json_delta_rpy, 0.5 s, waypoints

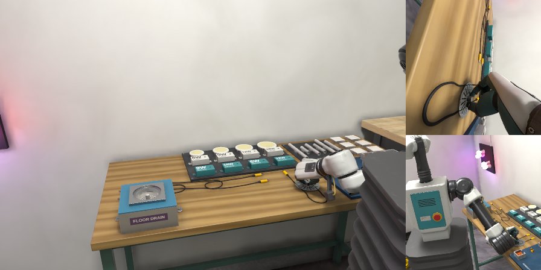R 184 -471 838, -21 -66 -72, 95 -31 0, 2, tips 15 34 125, 16 59 126, 7 44 69, -10 40 61, -21 39 56. Base. Camera 393 546 1384, 16 -93 -34, -99 -15 -4

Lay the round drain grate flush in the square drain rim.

{"arm": {"position": {"x": 0.1, "y": 0.7, "z": 7.4}, "rotation": {"roll": 0.1, "pitch": 0.1, "yaw": 0.0}, "grip": 0.00, "thumb": {"thumb_x": 0.6, "thumb_y": 9.0, "thumb_z": -2.7}, "index": {"index_x": 1.5, "index_y": -9.5, "index_z": -3.2}, "middle": {"middle_x": 0.0, "middle_y": 0.0, "middle_z": -4.3}, "ring": {"ring_x": 0.0, "ring_y": 0.5, "ring_z": -3.1}, "little": {"little_x": -0.2, "little_y": 1.1, "little_z": -3.0}}, "base": {"forward": 0.1, "left": 0.0, "turn_left": 0.0}}
